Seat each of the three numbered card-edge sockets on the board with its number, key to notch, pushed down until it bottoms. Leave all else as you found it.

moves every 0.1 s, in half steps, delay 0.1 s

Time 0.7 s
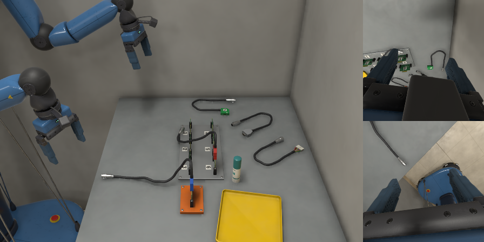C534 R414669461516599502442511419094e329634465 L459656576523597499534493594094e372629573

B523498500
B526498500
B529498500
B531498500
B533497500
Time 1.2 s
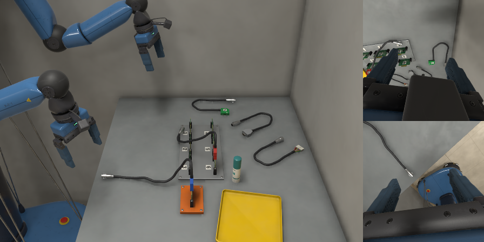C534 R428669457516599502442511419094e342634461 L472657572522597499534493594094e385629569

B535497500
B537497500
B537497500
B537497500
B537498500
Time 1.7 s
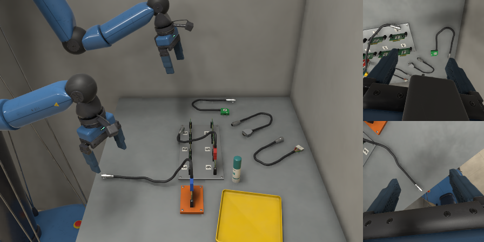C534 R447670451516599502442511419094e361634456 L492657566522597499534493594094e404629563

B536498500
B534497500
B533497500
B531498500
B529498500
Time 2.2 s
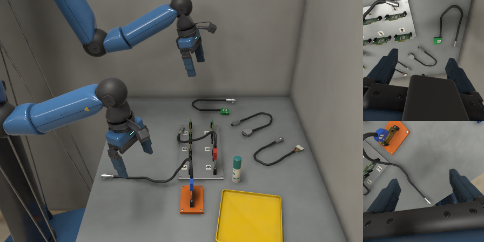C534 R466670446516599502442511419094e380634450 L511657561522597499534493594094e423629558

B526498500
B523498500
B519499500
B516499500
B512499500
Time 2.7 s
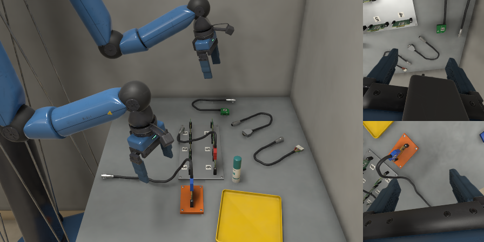C534 R480670442516599502442511419094e395634446 L525657556522598499534493594094e438629554

B508499500
hold
hold
hold
hold
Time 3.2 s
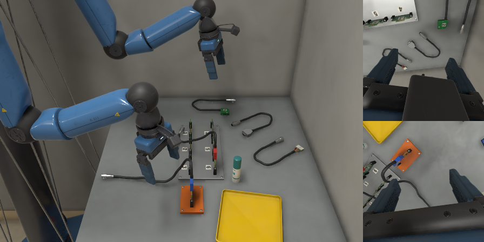C534 R483670441516599502442511419094e397634445 L528657556522598499534493594094e440629553

hold
hold
R501500494502512498494 L495504483506514499494
R498498487505528497481 L484508463512530500483
R493498481507544495500 L471512442516546499500
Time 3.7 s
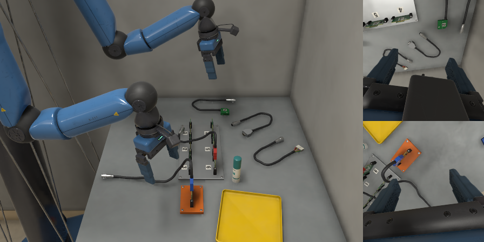C534 R482670440517599502437513424094e396634445 L526658553522597501541490591094e438629551

R492498476509556493468 L466514427523560498471
R491498472510562491500 L463518419525564496500
R493496472512562492475 L465518419525564498483
R494496475512560492500 L465518419525566498500
R496498475512560492500 L467518419525566496500
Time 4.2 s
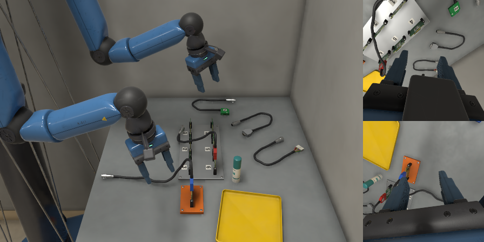C534 R480669433524597501408523469054e390634445 L517662532527596508582473550058e427632546

R495498473514562490500 L467520421527564496500
R492498474514560490500 L467518419527564496500
R492496474514560490500 L465518417527564496500
R493496472516560491500 L465518419527564496500
R493498472518560489500 L467518419527564496500
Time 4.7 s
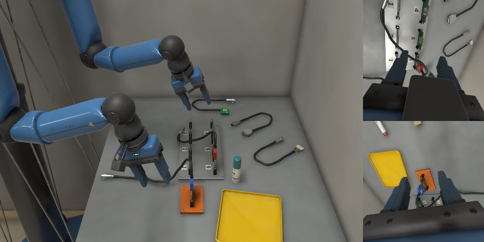C534 R479668427532595497408532523054e386634446 L509667512536592513593465491058e421633544

R494498475516560489500 L467516417527564495500
R494496475516558489500 L467516417527564495500
R495496473518558489500 L467518417527562495500
R495498473520558487500 L468516415528562493500
R493498472520558487500 L468516415528564491500
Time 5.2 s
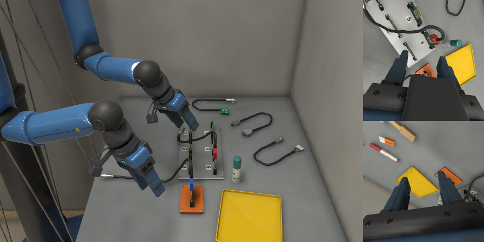C534 R477667418540591492444531577054e380634448 L499672487551586512562474426058e418633540

R493496472520558487500 L468518415530562491500
R495496473521558485500 L469518418528560491500
R494496475521558485500 L481524422524554490500
R492496474521556485500 L496534430522544492500
R492498474521554485500 L514544442515530494500
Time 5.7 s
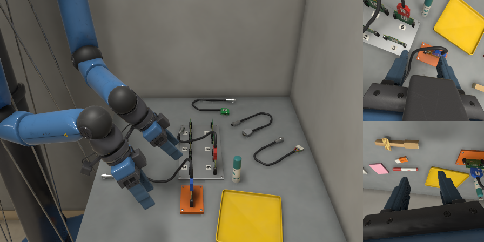C534 R475667411546588487493518598054e377634450 L492677466562579503514493401058e417632535

R494498475521550485500 L530548454507518497500
R497498481516538489500 L532542469
R498498489509524493500 L525528484
R499498496503510496500 L513512494
R498498500500502498500 L504502501
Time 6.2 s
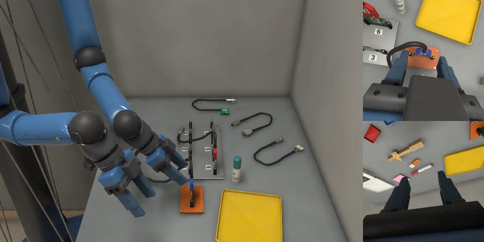C534 R474666405549585482534500594054e375633452 L498689454564577499498500400058e423629524

L500500502500500500500
hold
L502502500
L510512500
L518522499498500498495
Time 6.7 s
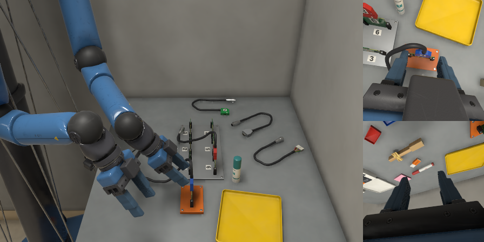C534 R474666406550585482534500594054e375633452 L498689454564577499498500400058e424628524

L522530500
L522532502500500500492
R500500500 L516524501500500500500
L508514499
hold
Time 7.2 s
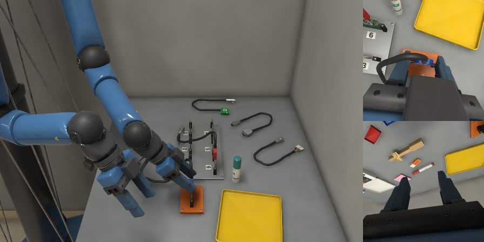C534 R474666406550585482534500594054e375633452 L503697454565576499498500400050e427627520

hold
L500498502500500500460
L500500502500500500460
L500500500500500500464
hold
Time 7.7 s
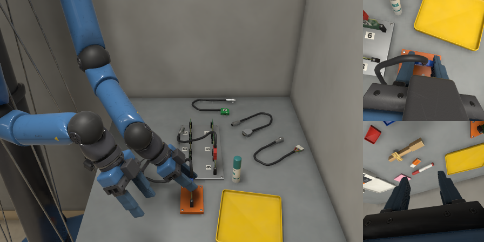C534 R474666405550585482534500594054e375633452 L504697454565576499498500400035e427627520

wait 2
L500496500
L500492500
L500484500
L500476500
L500464500
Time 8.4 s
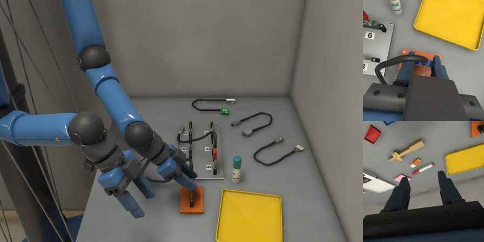C534 R474666405550585482534500594054e375633452 L504696454564577499498500400035e427627521

L500456500
L498472502
L498482500
hold
L502498500
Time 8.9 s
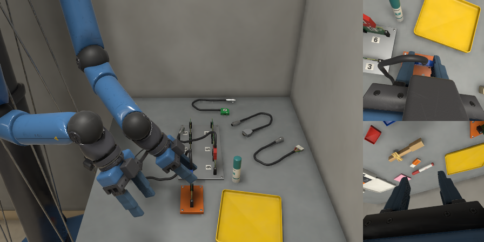C534 R474666406550585482534500594054e375633452 L504688454565576498498500400035e426628522

hold
hold
hold
hold
hold
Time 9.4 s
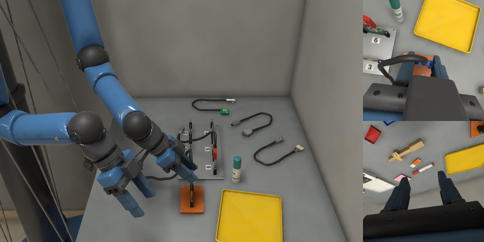C534 R474666406550585482534500594054e375633452 L504688454565576499498500400035e426628522

L498500500
hold
hold
hold
L487490514
L474482532
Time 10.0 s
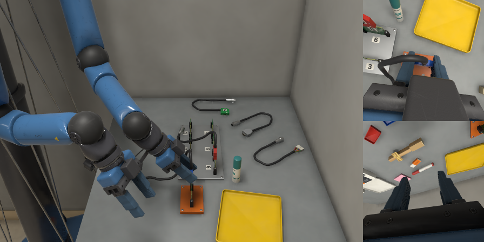C534 R474666405550585482534500594054e375633452 L503688455565576499498500400035e425628523

L465476553
L462476571
L471482586
L484492595
L498500597
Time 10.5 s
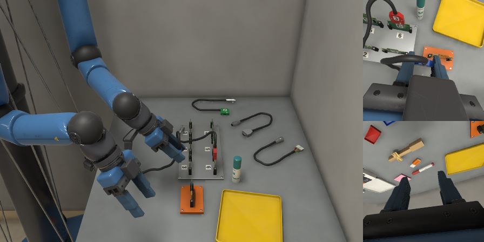C534 R474666406550585482534500594054e375633452 L495682473565576498498499400035e416633539

L503502600
L505504600
L505504600
L505504602502500500500
L503504602
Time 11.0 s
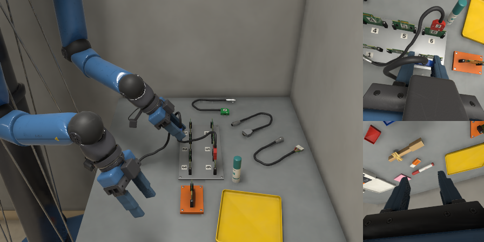C534 R474666405550585482534500594054e375633452 L496684504564576498498500400035e400633559

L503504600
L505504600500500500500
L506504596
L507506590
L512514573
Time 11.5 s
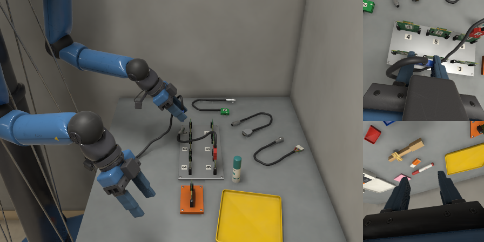C534 R474666406550585482534500594054e375633452 L497685528564577498497499400035e388631562

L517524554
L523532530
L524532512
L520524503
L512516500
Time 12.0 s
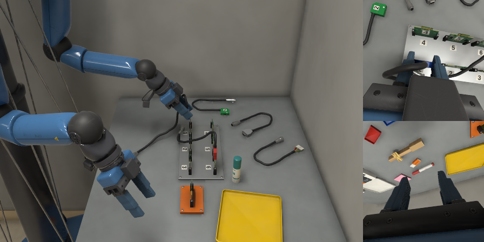C534 R474666405550585482534500594054e375633452 L503692539564577498498500400035e388632556

L506508499
hold
hold
hold
L500500500501500504500
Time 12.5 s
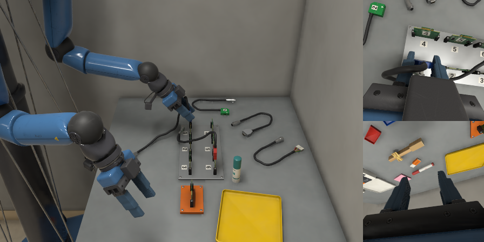C534 R474666406550585482534500594054e375633452 L504694539564577498498500400035e390632556

L500502498501500508500
L500502498500500514500
L500504498501500518500
L502502498501500518500
L500502498501500516500
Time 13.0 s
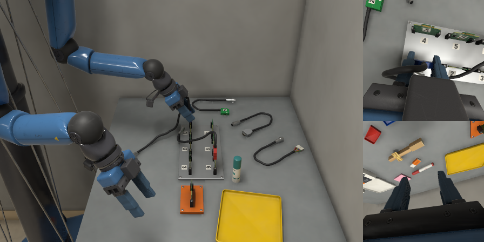C534 R474666405550585482534500594054e375633452 L504695538554584499498500400035e395633554

L500502498
hold
hold
hold
L500500500500498500500
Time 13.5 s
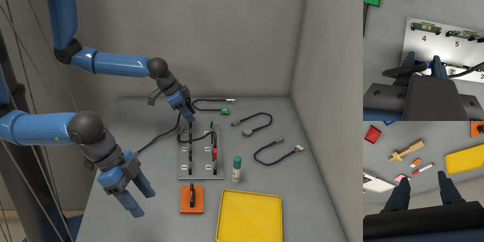C534 R474666406550585482534500594054e375633452 L504695538550586499498501400035e397633554

L500502500
L500506500
L500512500
L500516500
L500520500
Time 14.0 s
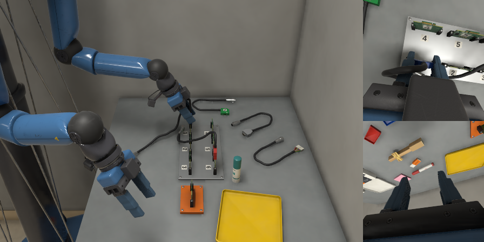C534 R474666406550585482534500594054e375633452 L504696538551586500499501400035e397633554

L500524500
L500526500
L500522500
L500520500499500504500
hold
hold
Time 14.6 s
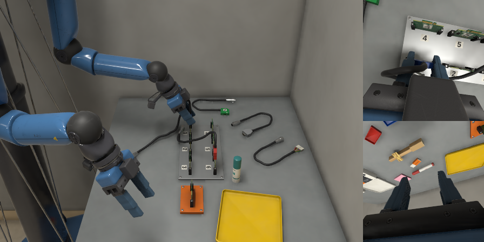C534 R473666406550585482534500594054e375633452 L504698538551586500499501400035e398633554

L500516500
L500512500
L500506500
L500500500
L500496500
hold
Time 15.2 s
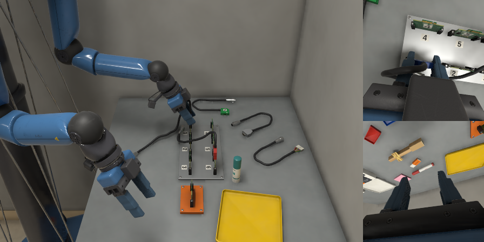C534 R474666405550585482534500594054e375633452 L504698538550587500499500400035e397634554

L500494500
hold
hold
L500494500500500498515
hold
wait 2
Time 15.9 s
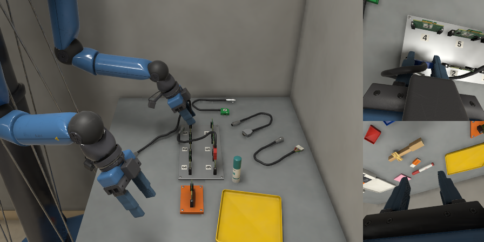C534 R474666405550585482534500594054e375633452 L504698538550587500499500400035e397634554

hold
hold
R504500511502498502500 L492494501
R513500529503496505500 L486480502
R523500553505494507500 L477460502
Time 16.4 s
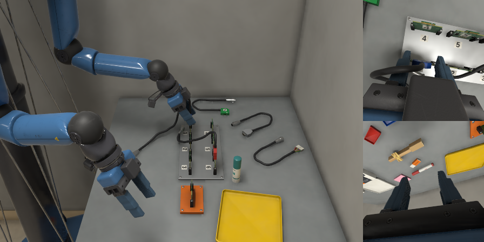C534 R474666406549585483534500594054e375633451 L504696538551586500499501400049e397633554

R532500574509492510500 L469440503
R536500585510490514500 L464430506500498502500
R537500590509488516500 L470430509498494502500
R539500590509488516500 L481438515492486501503
R542500588508490515500 L496450526486476502500
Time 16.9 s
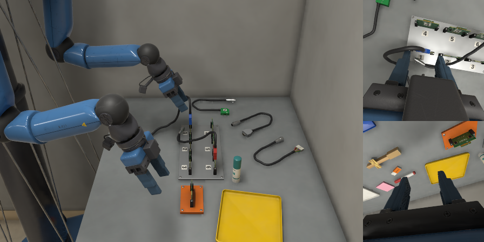C534 R483666426541591492526496596054e384634447 L497680539550586500501500400049e389632556

R540500588508490515500 L510460538481466503505
R540502588508488515500 L522468548477456502500
R540500588505488517500 L531476554473452504508
R538498588503488517500 L536482553473452505500
R538500588503490517500 L539490547474454510500
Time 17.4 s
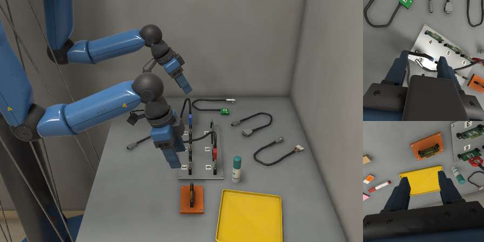C534 R495667453525597501516494599054e406632448 L501669551548588500539478410058e396633551

R538500586501490516500 L544500542473456518500
R538498586499490518500 L553510535472460524500
R540498586499490518500 L558518530471462528500
R539498582497490516500 L560522527472462532500
R535498579497490516500 L560522527472462534500
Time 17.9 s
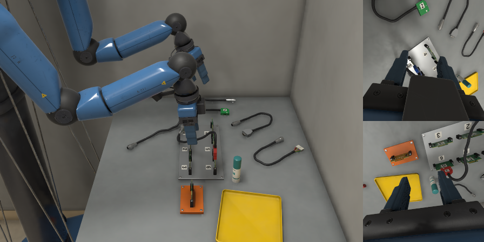C534 R505667475510599502508497600054e423626455 L513671561533594493572470438058e417634553

R529498566498492512500 L558520526474462534500
R519498544497494508500 L558520526474464534500
R508498522 L557520524476464532500
R503498509 L555518522478466533500
L544512518483472528500
